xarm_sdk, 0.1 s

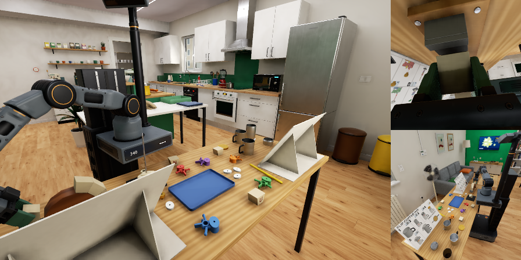R 245 -448 872, 9 59 -80, -99 15 0, 45. Base. Camera 918 -433 1286, -63 71 -32, 74 67 0
arm.set_servo_cartesian([245.2, -448.0, 872.2, 179.8, 36.8, -98.9])
arm.set_gripper_position(403)
base.move(0.0, 0.0, 0.0)

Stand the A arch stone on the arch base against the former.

arm.set_servo_cartesian([246.9, -446.6, 870.1, 179.7, 36.8, -99.0])
arm.set_gripper_position(295)
base.move(0.2, 0.0, 0.0)
